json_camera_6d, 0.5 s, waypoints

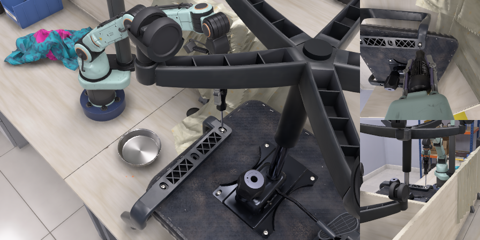R 103 -66 920, 13 68 73, 40 -70 59, 29. Camera 1828, 0 -61 -79
{"arm": {"position": [0.103, -0.066, 0.920], "rotation": [-0.907, -0.217, 0.361, 0.402, -0.704, 0.586], "gripper": 0.029}}

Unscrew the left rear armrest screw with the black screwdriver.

{"arm": {"position": [0.103, -0.066, 0.920], "rotation": [0.177, -0.737, 0.652, 0.976, 0.044, -0.214], "gripper": 0.020}}
